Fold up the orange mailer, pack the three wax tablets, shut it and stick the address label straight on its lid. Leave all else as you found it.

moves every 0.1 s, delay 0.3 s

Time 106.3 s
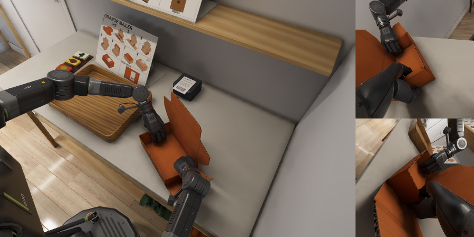C551 R514714354526593527441493581000t515544621i519557625m504553625r488550621l473549609e485672254 L476714397501600500446500584016t516463621i521433625m504431626r488430621l472412609e393646413

Lt500501500i500499500m500499500r500498500l500499500
Lt500502500i500499500m500499500r500498500
Lt500501500i500499500m500499499r500498500l500497499
Lt500501500r500498500l500498499
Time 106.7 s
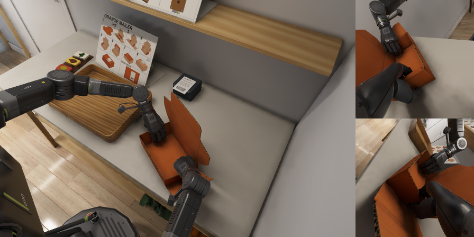C551 R514714354526593527441493581000t515544621i519557625m504553625r488550621l473549609e485672254 L476714397501600500446500584019t516464622i521430626m504430627r487429621l472411609e393646413

L500503503500500501500t500501500m500500499l500499500
L501504503500501501500t500504501m500501499l500502501
Lt499504503r500504500l500507501
Lm500501500l500505500
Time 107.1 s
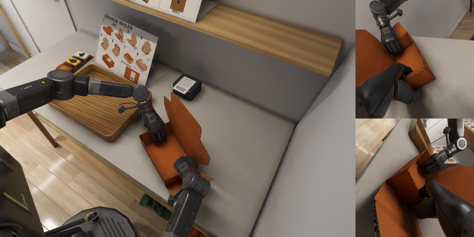C551 R514714354526593527441493581000t515544621i519557625m504553625r488550621l473549609e485672254 L477714398501600500446500584023t516466622i522428626m504427626r487427621l473410609e393646413

Lr500499500l500503500
Lt500497500r500499500l500503499
Lt500496500l500504500
Lt500496500l500504500
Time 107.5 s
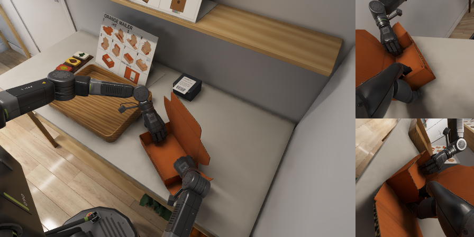C551 R514714354526593527441493581000t515544621i519557625m504553625r488550621l473549609e485672254 L477714398501600500447500585028t515470624i522428626m504427625r487428622l473416609e394646412

Lt500496500l500505500
Lt500496500
Lt500496500l500504500
Lt500496500l500505500
Lt501493497i499506499m500504499r500501500l500508500
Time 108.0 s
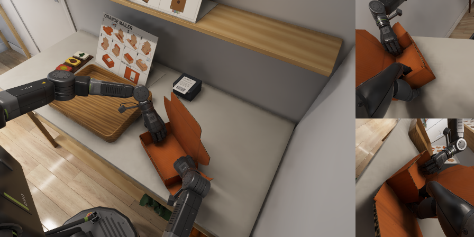C551 R514714354526593527441493581000t515544621i519557625m504553625r488550621l473549609e485672254 L477715398501600500447500585024t515466625i522428626m504427626r487427622l473421609e394646412

Lt502480491i499514497m500508498r500503499
Lt504469483i499521494m500511496r500505499
Lt504469483m500511496r500505499
Li499519494l500502500
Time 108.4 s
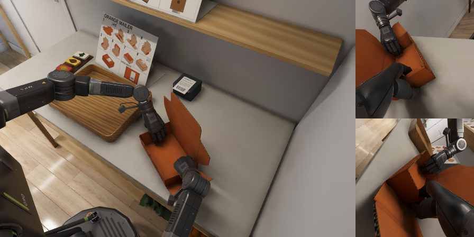C551 R514714354526593527441493581000t515544621i519557625m504553625r488550621l473549609e485672254 L477715398501600500447500585021t515463625i521428626m504427626r487426622l473428609e394646412

Lt504471485m500509497r501504499l500503500
L502501500
Lr500504499
hold
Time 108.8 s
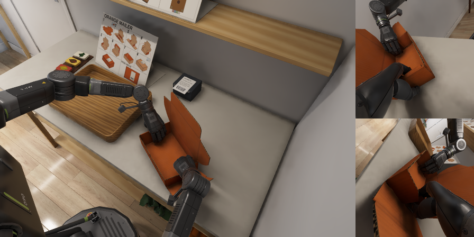C551 R514714354526593527441493581000t515545621i519557626m504553625r488549621l473549609e485672254 L476715398500600500447501585014t515459623i521431625m504430625r487429621l473431609e394646412

hold
Lt503479490i500512497m500506498r500503500
Lt501494498i500504500m500502500r500501500l500501500
Lt500499500i500501500m500501500r501500500l500501500
L503500499500501500500t500499500i499500500l500501500
L503500498500502500500i500500499m500501499r500501500l500501500
L503500499l500500499
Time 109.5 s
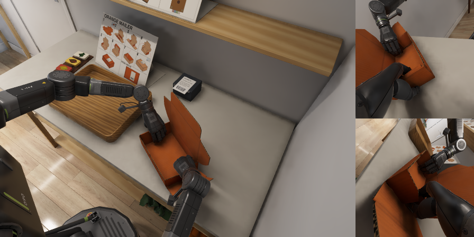C551 R514714354526593527441493581000t515545621i519557626m504553625r488549621l473549609e485672254 L476715398500600500447500585014t515460623i521432625m504430625r487430621l472432609e394646412

Li500502500l500499500
Lt500494498i500502500l500499500
Lt501493498m500501500r500503500
Lt502480492i500508498m500504499
